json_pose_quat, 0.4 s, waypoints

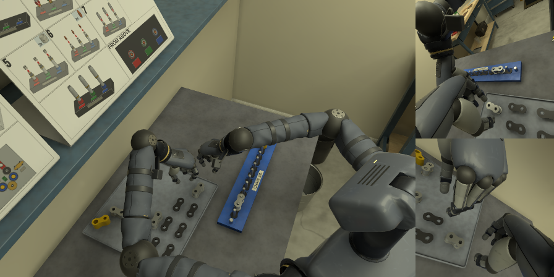R 572 71 128, 0 0 -100, 91 41 0, 17, tips 15 25 125, 15 70 125, 6 43 74, -10 40 66, -21 40 59. L 543 180 164, 0 -1 -100, 29 96 -1, 17, tips 15 -24 124, 15 -69 125, 6 -43 74, -10 -40 66, -22 -39 60. Base. Camera -40 450 1056, 58 -35 -74, -51 -86 1
{"right": {"position": [0.572, 0.071, 0.128], "rotation": [0.001, 0.545, 0.838, -0.002], "gripper": 0.017, "thumb": [0.015, 0.025, 0.125], "index": [0.015, 0.070, 0.125], "middle": [0.006, 0.043, 0.074], "ring": [-0.010, 0.040, 0.066], "little": [-0.021, 0.040, 0.059]}, "left": {"position": [0.543, 0.180, 0.164], "rotation": [0.002, 0.144, 0.989, -0.003], "gripper": 0.017, "thumb": [0.015, -0.024, 0.124], "index": [0.015, -0.069, 0.125], "middle": [0.006, -0.043, 0.074], "ring": [-0.010, -0.040, 0.066], "little": [-0.022, -0.039, 0.060]}, "base": [0.000, 0.000, 0.000]}

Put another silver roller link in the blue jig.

{"right": {"position": [0.569, 0.117, 0.060], "rotation": [-0.001, 0.549, 0.836, 0.002], "gripper": 0.016, "thumb": [0.015, 0.025, 0.124], "index": [0.015, 0.069, 0.125], "middle": [0.006, 0.044, 0.074], "little": [-0.022, 0.040, 0.059]}, "left": {"position": [0.581, 0.241, 0.164], "rotation": [0.002, 0.062, 0.998, 0.002], "gripper": 0.016, "little": [-0.022, -0.039, 0.059]}}
